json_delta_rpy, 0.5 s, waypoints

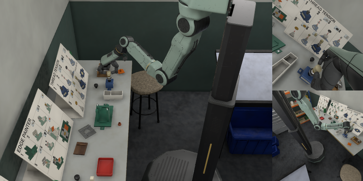R 601 -169 98, 0 -1 -100, 93 37 0, 16, tips 22 32 129, 23 81 130, 8 52 89, -14 48 80. Base. Camera -103 1222 1313, 26 -70 -66, -94 -34 -1

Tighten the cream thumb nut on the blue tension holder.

{"arm": {"position": {"x": 2.6, "y": 2.9, "z": 0.2}, "rotation": {"roll": 0.6, "pitch": 0.4, "yaw": 47.7}, "thumb": {"thumb_x": 0.1, "thumb_y": 0.1, "thumb_z": 0.5}, "index": {"index_x": -0.8, "index_y": -0.2, "index_z": -0.2}, "middle": {"middle_x": 0.0, "middle_y": 0.0, "middle_z": 0.1}, "ring": {"ring_x": 0.0, "ring_y": 0.0, "ring_z": -0.6}}}
